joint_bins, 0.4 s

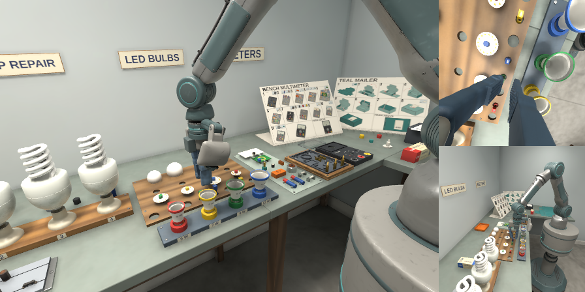R joints -35 30 110 0 41 -55, 448 295 74, -1 0 -100, -100 0 1, 18. Torso joints 136. Base. Camera -42 502 385, 82 -43 -37, -48 -87 -6

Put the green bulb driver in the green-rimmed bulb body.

128 140 120 127 123 130 50 128 128 128 128
